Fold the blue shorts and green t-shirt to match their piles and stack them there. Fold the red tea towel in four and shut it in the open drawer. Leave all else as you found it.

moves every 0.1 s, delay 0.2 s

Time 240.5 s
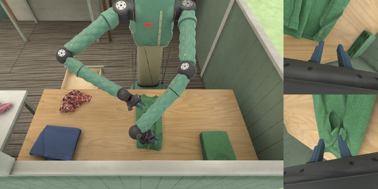C555 R501802429563578504426561473033e363720489 L526804361559580505576442530034e574709444

R491496478492489508503e513493484 L508498500493487510503
R492497477492489508500e515493482 L508498500492487510500
R493498476492488508504e516495482 L507498499492486510503
R494499477492488508500e517497482 L506499499492486509500
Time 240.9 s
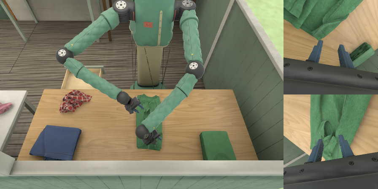C555 R497801419553585504426549453039e367716483 L529803361546589506575458551040e586708444

R495498476492488508503 L504499499492487509503
R496498475492489508500 L503499499492487510500
R497499474492488508500 L503498498493486510500
R499499474494487508500 L502499500495486508500
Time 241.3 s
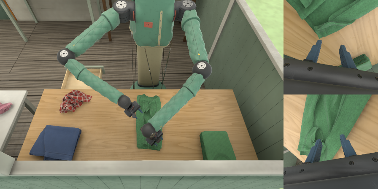C555 R495802408543590503431534436046e373714477 L530804359532595502567475570046e597708445

R499500474496485507500 L501500500497486506500e495510501
R499501474498484507500 L501501500499485505500
R499503473499484507500e533499475 L501501499500485505500
R500504471499483507500 L501502500500485505500
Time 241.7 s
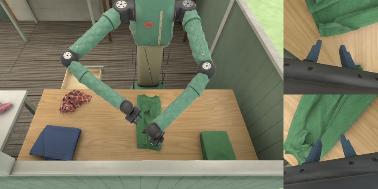C555 R494802396532594505444523420046e381712470 L531804359523597503552485584046e602709445

R501504471498483507500 L502503500500485505500
R502506470498483507500 L501504500500485505500
R502507469498483507500 L500505500500485505500
R502508468499484507500e547506476 L500506500500485504500
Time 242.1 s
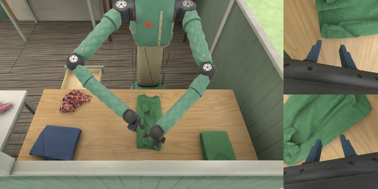C555 R494805383521597510465517408046e394712461 L531806358514599508533488594046e604713446

R503508467498483508500 L500506500500485504500
R504509466498483508500 L500507499500485505500
R504510467498484507500 L500508499500485505500e486515501
R504508472499487506500 L501505500500488504500
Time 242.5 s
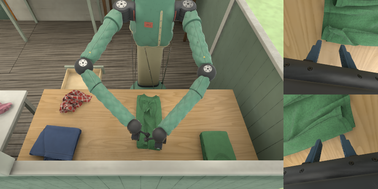C555 R495810368508599512487513402046e411712453 L530810357506599510512489599046e604717447

R503505480499490504500 L500503500500492503500
R502502491 L500501501500495502500
R500499498499499501500
R500498501499500501500
